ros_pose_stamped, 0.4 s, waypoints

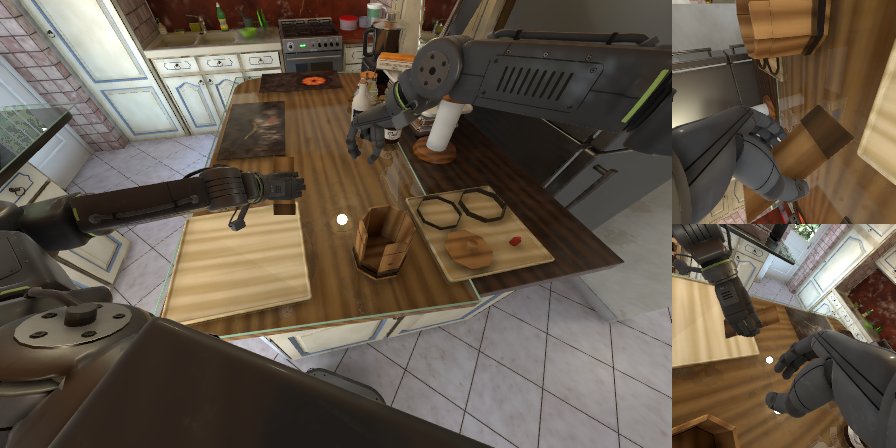R 526 94 324, -3 3 -100, 36 93 1, 24, tips 13 21 104, 20 57 105, 5 58 105, -8 34 55, -18 33 50. L 499 286 196, 68 40 -61, -40 90 14, 49, tips 13 -7 104, 18 -68 105, 3 -69 105, -10 -70 102, -23 -65 91. Base. Head 18 52. Camera 126 25 611, 58 19 -79, 31 -95 0
right_pose: {position: {x: 0.5259, y: 0.0939, z: 0.3238}, orientation: {x: -0.185, y: -0.983, z: -0.010, w: 0.020}}
right_gripper: {position: 0.0239}
right_thumb: {thumb_x: 0.0128, thumb_y: 0.0209, thumb_z: 0.1043}
right_index: {index_x: 0.0199, index_y: 0.0572, index_z: 0.1053}
right_middle: {middle_x: 0.0055, middle_y: 0.0577, middle_z: 0.1055}
right_ring: {ring_x: -0.0081, ring_y: 0.0341, ring_z: 0.0549}
right_little: {little_x: -0.0181, little_y: 0.0328, little_z: 0.0499}
left_pose: {position: {x: 0.4985, y: 0.2862, z: 0.1965}, orientation: {x: -0.156, y: 0.884, z: 0.152, w: 0.414}}
left_gripper: {position: 0.0487}
left_thumb: {thumb_x: 0.0128, thumb_y: -0.0074, thumb_z: 0.1045}
left_index: {index_x: 0.0179, index_y: -0.0685, index_z: 0.1049}
left_middle: {middle_x: 0.0030, middle_y: -0.0689, middle_z: 0.1053}
left_ring: {ring_x: -0.0105, ring_y: -0.0704, ring_z: 0.1023}
left_little: {little_x: -0.0230, little_y: -0.0648, little_z: 0.0913}
base: {forward: 0.0000, left: 0.0000, turn_left: 0.000}
head: {pan: 0.312, tilt: 0.909}

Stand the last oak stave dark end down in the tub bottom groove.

right_pose: {position: {x: 0.5723, y: 0.1234, z: 0.3707}, orientation: {x: -0.396, y: -0.918, z: -0.014, w: 0.025}}
right_gripper: {position: 0.0244}
right_thumb: {thumb_x: 0.0121, thumb_y: 0.0212, thumb_z: 0.1043}
right_index: {index_x: 0.0196, index_y: 0.0579, index_z: 0.1055}
right_middle: {middle_x: 0.0054, middle_y: 0.0582, middle_z: 0.1055}
right_ring: {ring_x: -0.0081, ring_y: 0.0345, ring_z: 0.0549}
right_little: {little_x: -0.0180, little_y: 0.0328, little_z: 0.0500}
left_pose: {position: {x: 0.5602, y: 0.1912, z: 0.2301}, orientation: {x: -0.149, y: 0.767, z: 0.188, w: 0.595}}
left_gripper: {position: 0.0342}
left_thumb: {thumb_x: 0.0128, thumb_y: -0.0195, thumb_z: 0.1036}
left_index: {index_x: 0.0176, index_y: -0.0608, index_z: 0.1041}
left_middle: {middle_x: 0.0031, middle_y: -0.0649, middle_z: 0.1049}
left_ring: {ring_x: -0.0105, ring_y: -0.0696, ring_z: 0.1020}
left_little: {little_x: -0.0230, little_y: -0.0647, little_z: 0.0913}
base: {forward: 0.0000, left: 0.0001, turn_left: 0.000}
head: {pan: 0.311, tilt: 0.907}
